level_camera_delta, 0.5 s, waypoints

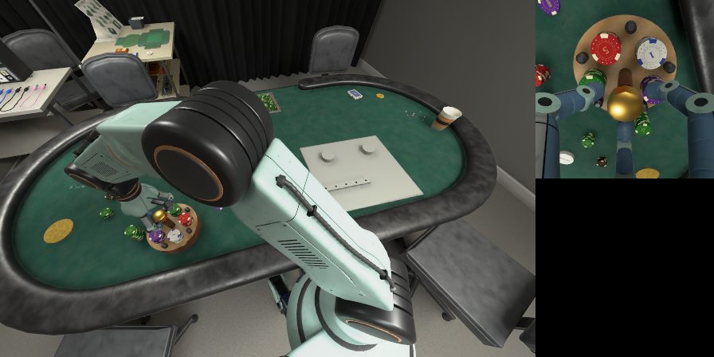R -351 544 228, 0 100 0, -66 0 -75, 50, tips 0 -33 147, 29 17 146, -29 16 146. Base. Camera 1477, 0 83 56, 100 0 0

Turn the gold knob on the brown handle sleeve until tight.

R500500500500374500499t500499500i501500500m501499500 B500500500
